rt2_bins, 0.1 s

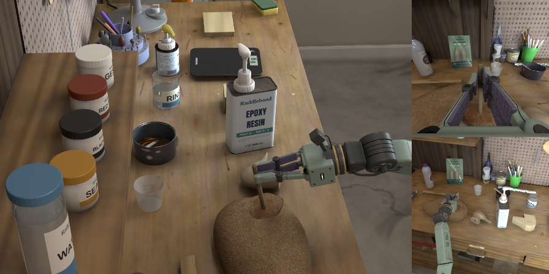R 781 -264 1058, 98 -2 -21, -2 -100 0, 9. Base. Camera 971 848 1980, -5 -80 -59, -100 7 0

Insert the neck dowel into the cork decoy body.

0 128 128 128 128 128 128 254 128 128 128
